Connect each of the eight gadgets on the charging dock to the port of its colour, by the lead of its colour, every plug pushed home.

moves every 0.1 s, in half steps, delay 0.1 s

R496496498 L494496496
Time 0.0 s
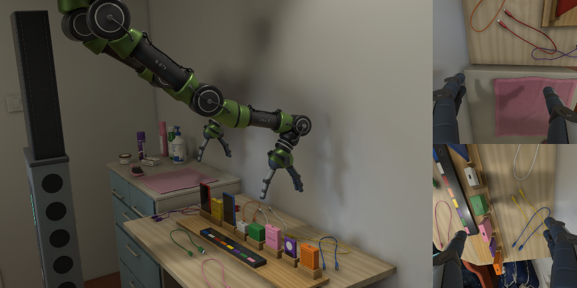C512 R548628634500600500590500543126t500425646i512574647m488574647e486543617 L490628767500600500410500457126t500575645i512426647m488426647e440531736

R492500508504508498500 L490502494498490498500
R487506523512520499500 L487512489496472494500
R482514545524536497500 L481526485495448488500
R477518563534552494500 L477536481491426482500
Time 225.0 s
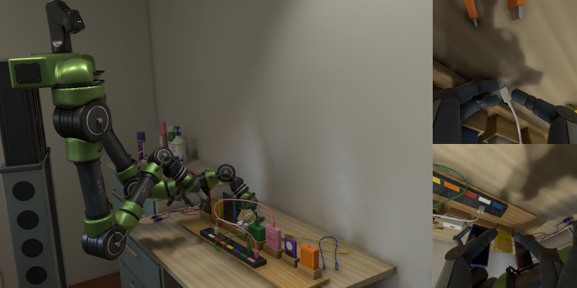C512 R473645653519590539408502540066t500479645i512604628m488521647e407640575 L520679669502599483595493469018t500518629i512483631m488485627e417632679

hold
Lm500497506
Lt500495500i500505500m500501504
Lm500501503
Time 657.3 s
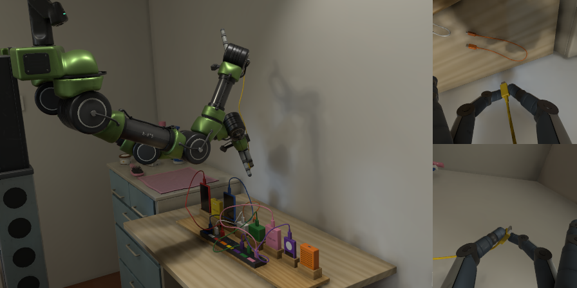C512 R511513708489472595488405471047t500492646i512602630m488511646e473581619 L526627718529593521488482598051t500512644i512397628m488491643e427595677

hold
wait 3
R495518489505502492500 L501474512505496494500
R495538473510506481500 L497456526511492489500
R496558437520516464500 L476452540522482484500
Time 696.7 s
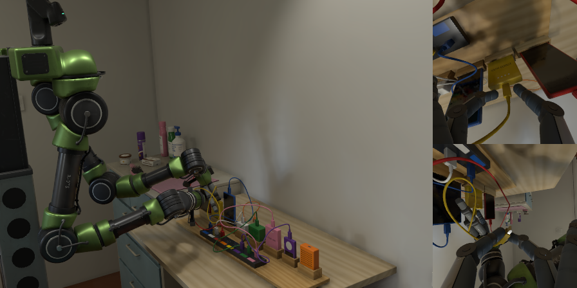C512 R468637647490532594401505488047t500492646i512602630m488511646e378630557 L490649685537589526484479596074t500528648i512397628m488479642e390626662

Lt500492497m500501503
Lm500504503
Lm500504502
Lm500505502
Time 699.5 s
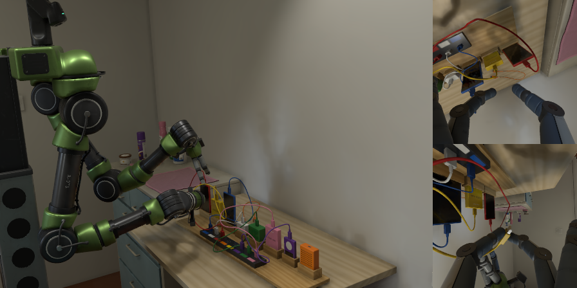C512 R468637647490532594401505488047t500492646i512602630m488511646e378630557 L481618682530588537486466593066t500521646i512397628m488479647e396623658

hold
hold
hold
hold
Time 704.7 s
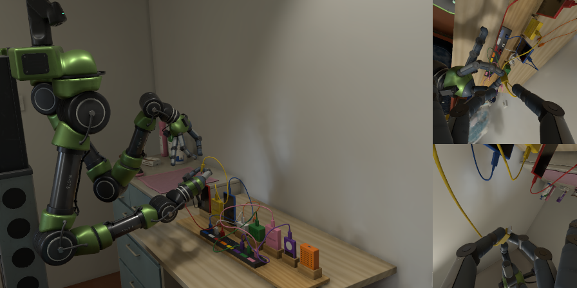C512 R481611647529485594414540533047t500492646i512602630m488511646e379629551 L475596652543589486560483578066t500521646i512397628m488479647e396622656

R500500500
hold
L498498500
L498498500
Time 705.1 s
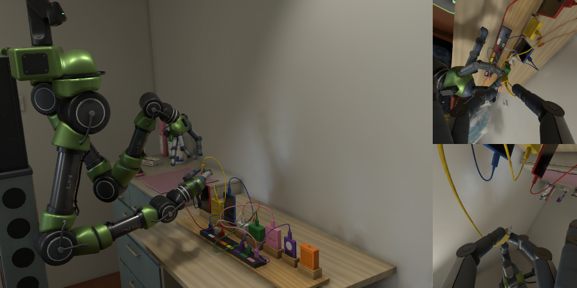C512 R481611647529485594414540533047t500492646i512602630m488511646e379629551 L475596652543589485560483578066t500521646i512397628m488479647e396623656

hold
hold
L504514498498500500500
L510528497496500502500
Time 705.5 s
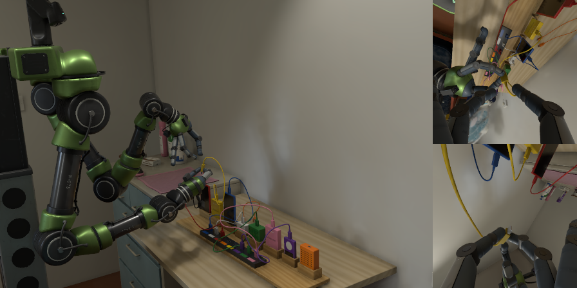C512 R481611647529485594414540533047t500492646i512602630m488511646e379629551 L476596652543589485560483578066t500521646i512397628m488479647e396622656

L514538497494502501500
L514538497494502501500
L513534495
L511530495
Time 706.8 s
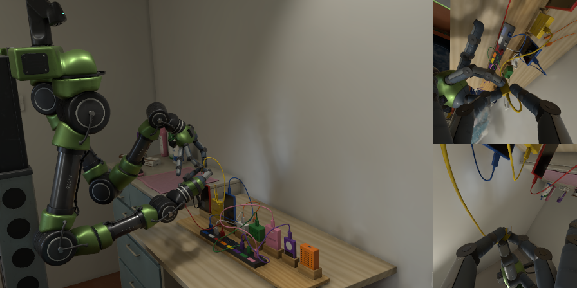C512 R481611647529485594414540533047t500492646i512602630m488511646e379629551 L480606651542589482561487578057t500518647i512397628m488491643e391625658

Lt500492498m500521488
Lt500489497m500521488
Lt500485495
Lt500481493m500520488
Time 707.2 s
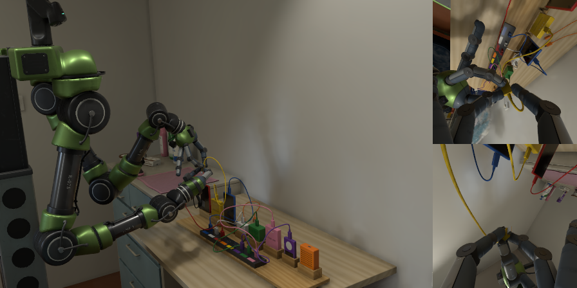C512 R481611647529485594414540533047t500492646i512602630m488511646e379629551 L480606651542589482561487578056t500518647i512397628m488493643e391625658

Lt500479491
hold
hold
Rt500489500m500511500
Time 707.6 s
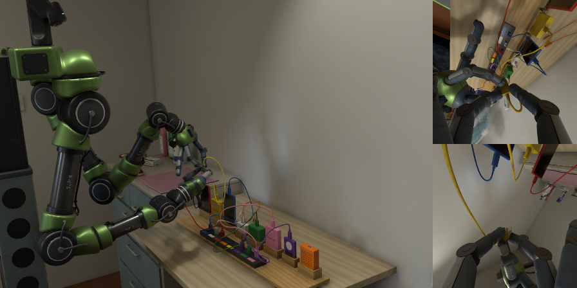C512 R481611647529485594414540533047t500492646i512602630m488511646e379629551 L480606651542589482561487578054t500515646i512397628m488491643e391625658

Rt500484499m500512499
Rt500486497m500511497
Rt500490500m500509500
Rt500498501m500503502
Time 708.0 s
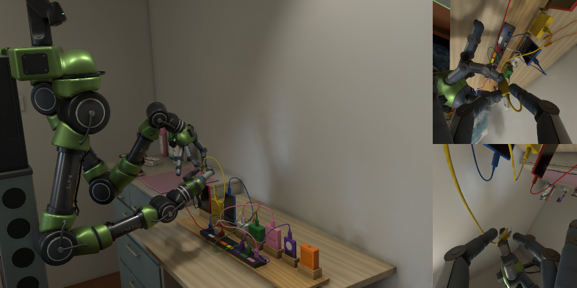C512 R481611647529485594414540533066t500478644i512602630m488521644e379629551 L480606651542589482561487578054t500515646i512397628m488491643e391625658

Rt500502501m500500502
Rt500503501m500497501
hold
Rt500501500
hold
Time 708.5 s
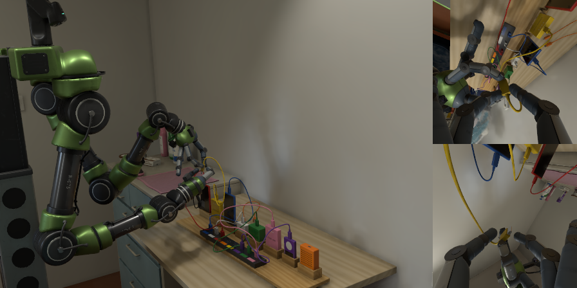C512 R481611647529485594414540533065t500479645i512602630m488521647e379629551 L480606651542589482561487578054t500515646i512397628m488491643e391625658

hold
R493492471509504495500
R492484441517508488500 L496498502500498498500
R497466411529514467500 L485488513499490492500
R502448398536520445500 L470480521499482486500
R506438396536520425500 L451472527500470482500
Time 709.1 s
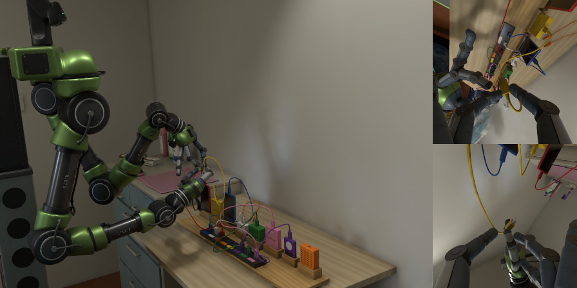C512 R481607637532472590421545542065t500479645i512602630m488521647e374628553 L479605652545588483558486580054t500515646i512397628m488491643e389626658

R508440398529518412500 L436474522500464482500
R508454402516512403500 L430490497501464486500
R508476404502504404500 L435512467505470494500
R512504405483496412500 L454542433507482507500
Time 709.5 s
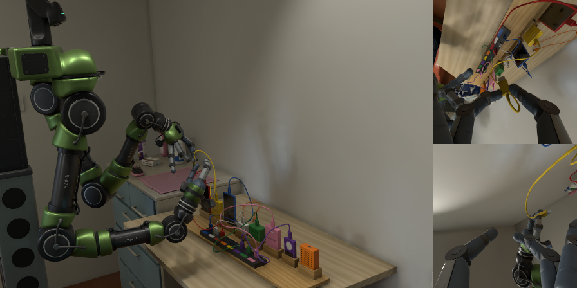C512 R482598619519445582456569557065t500479645i512602630m488521647e383632565 L469602654556583493540481590054t500515646i512397628m488491643e381629656

R520532403465490426500 L479566411510494517500
R530562401449488449500 L500590396514502525500
R540582398437488469500 L515604391515504528500
R547596396430488493500 L525614392515502528500
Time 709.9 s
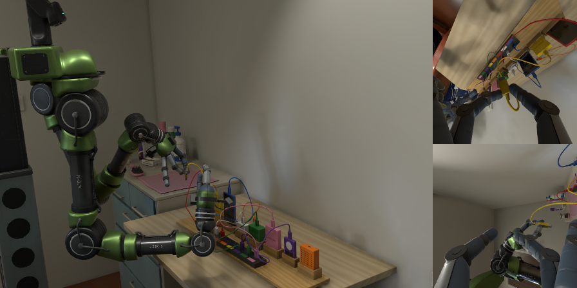C512 R486604603495461592486591538065t500479645i512602630m488521647e403634569 L465614640548588501538479590054t500515646i512397628m488491643e378629651

R550604399428492513500 L530616401514496523500
R552612405429496529500 L537614413510488517500
R553618417430500539500 L540610426509478509500
R555622437433502546500 L546602440506466501500
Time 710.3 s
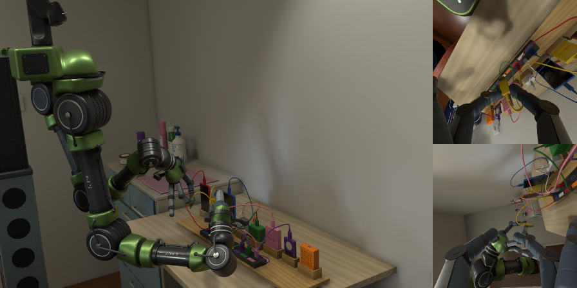C512 R495624586491500600477597498065t500479645i512602630m488521647e417633563 L471634623535593510537476590054t500515646i512397628m488491643e383626644

R555624457437502546500 L553594455507456491500
R548614481444500537500 L565578472506448477500
R538596500453498527500 L576566488507442467500
R523564508466498515500 L582558504508444459500
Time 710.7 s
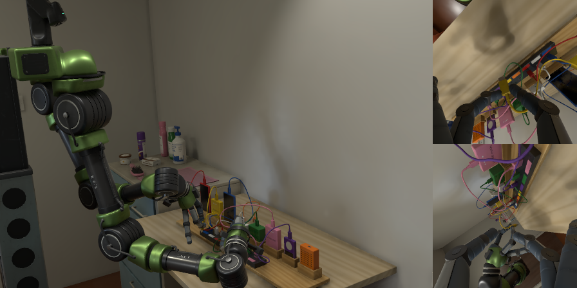C512 R504646579487532594454582466065t500479645i512602630m488521647e427631558 L481650616537590524510470595054t500515646i512397628m488491643e392619635

R511536509481500508500 L583552518510450457500
R504514504 L571542529509468469500
R500504504496500500500 L561528534
L549520533
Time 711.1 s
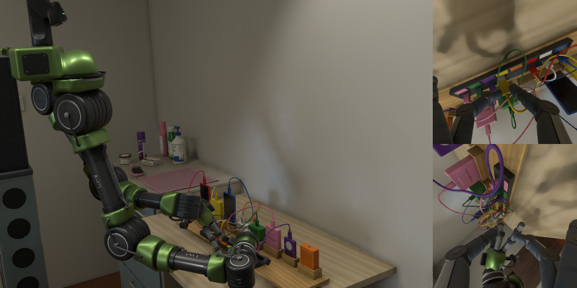C512 R506653580484541590450575457065t500479645i512602630m488521647e428631558 L496658619546579541478466591054t500515646i512397628m488491643e404609629

L541516530
L530514523498500500500
L520510516
hold
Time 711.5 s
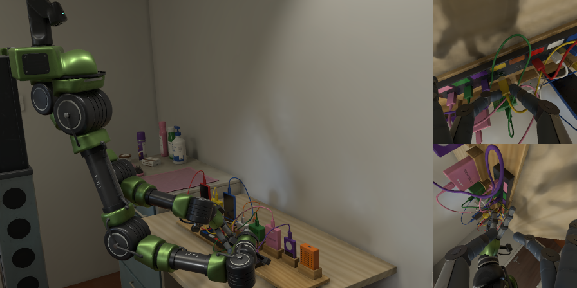C512 R506653581484542589451575456065t500479645i512602630m488521647e428631558 L503661624547578541477466591054t500515646i512397628m488491643e409605630

hold
L498498502
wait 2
L502504504504504502500
L505508507506506505500
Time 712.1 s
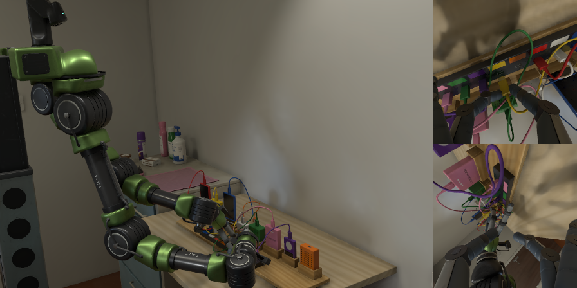C512 R506653581484542589451575456065t500479645i512602630m488521647e428631558 L504662624547578541477466591054t500515646i512397628m488491643e410604630

L505512507506506505500
L502512504
L498512502
L498510500
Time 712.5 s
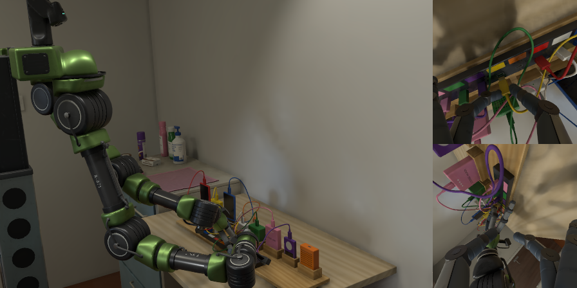C512 R506653580484542589451575456065t500479645i512602630m488521647e428631558 L505664625546578542480463591054t500515646i512397628m488491643e412602629

L502510498500494498500
L500506498500488498500
L498506500500496500500
L494508501500512502500t500498500
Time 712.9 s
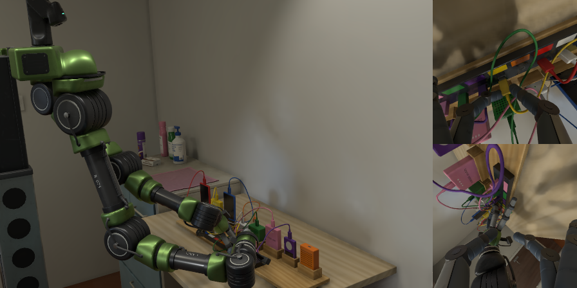C512 R506653581484542589451575456065t500479645i512602630m488521647e428631558 L506666625545578544477463590054t500515646i512397628m488491643e417595626

R498498500 L494510503500522502500
L494510503498514500500t500494499
L493510505500498500500t500487496
L493508505500490500500t500481493
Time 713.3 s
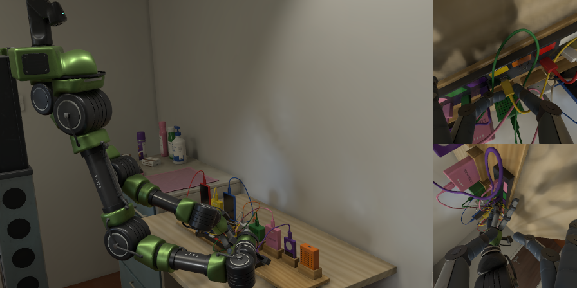C512 R506653580484542589451575456065t500479645i512602630m488521647e428631558 L506667624548578540484463592058t500521648i512397628m488495641e411603629

Lt500476490
L493508505
hold
Lt500495499
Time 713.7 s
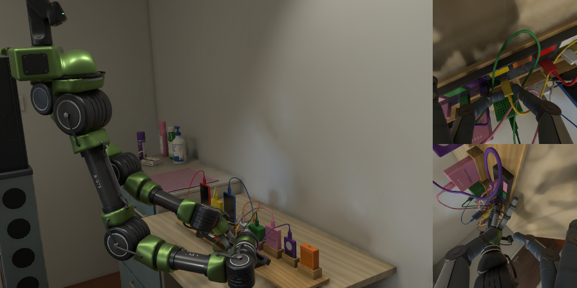C512 R506653580484542589451575456065t500479645i512602630m488521647e428631558 L506667624547578542480463591056t500518646i512397628m488493642e414600628

Lt500492498
Lt500489497
Lt500483495
Lt500479493
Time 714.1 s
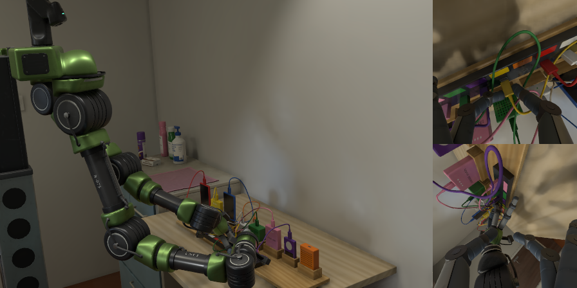C512 R506653580484542589451575456065t500479645i512602630m488521647e428631558 L506667624547578542480463591057t500519647i512397628m488494641e414599627

L494504503t500475490
L494506501
L496510502
L496512502
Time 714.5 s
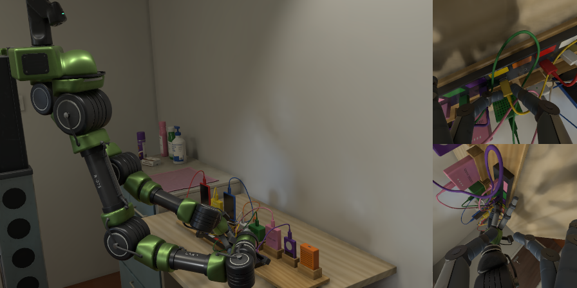C512 R506653580484542589451575456065t500479645i512602630m488521647e428631558 L506667625547578542480463591055t500517647i512397628m488492642e414599627

L494514501
L492516501
L494516501
L496514504
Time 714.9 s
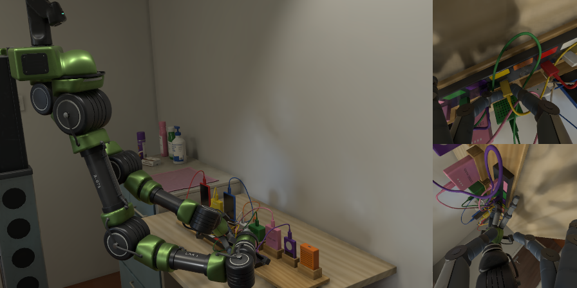C512 R506653580484542589451575456065t500479645i512602630m488521647e428631558 L505668624547578542480463591055t500517647i512397628m488492642e415597626

L496514504
L496512504t500496499
L496504504t500494497
L494500503t500490496
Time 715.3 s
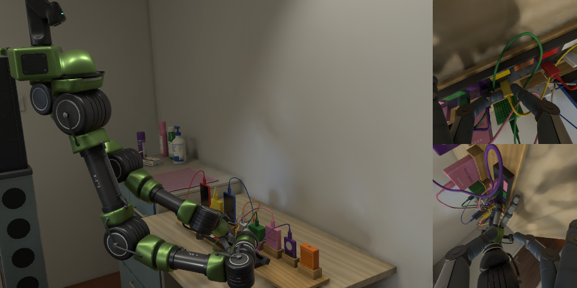C512 R506653580484542589451575456065t500479645i512602630m488521647e428631558 L506669624547577542480463591057t500520647i512397628m488495641e416596626

L493496505t500483493
Lt500477491
Lt500473489
hold
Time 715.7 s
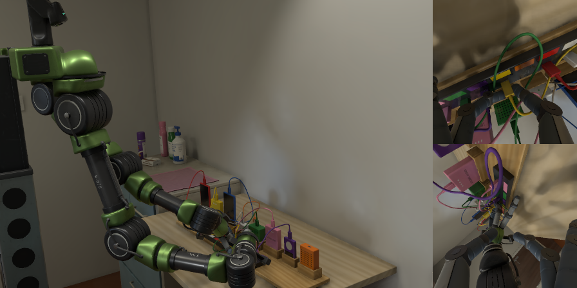C512 R506653580484542589451575456065t500479645i512602630m488521647e428631558 L505668624547578542480463591056t500518646i512397628m488493642e414599627

L496500502
hold
hold
L496504502t500497500
